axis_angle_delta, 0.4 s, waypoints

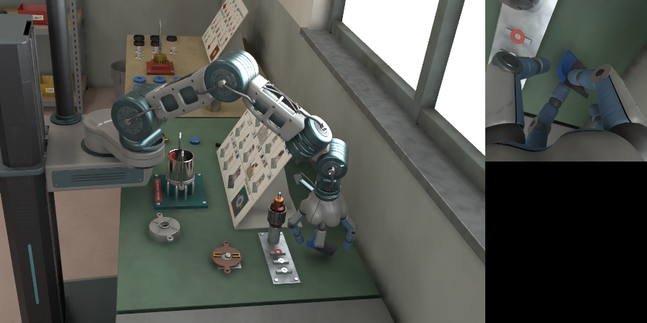R 545 -371 70, 8 14 -99, 93 -37 2, 96, tips 0 -43 157, 17 0 158, 0 72 158, -5 0 153. Base. Camera 31 -1373 919, 25 83 -50, 97 -24 8

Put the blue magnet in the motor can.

position: 0.2 -0.3 0.6; rotation: -0.76 0.51 -0.40 6.9; gripper: 9.6; thumb: 0.0 0.0 0.0; index: -0.9 0.0 -0.5; middle: 0.0 0.0 0.0; ring: 0.9 0.0 -0.6
base: 0.0 0.0 0.0
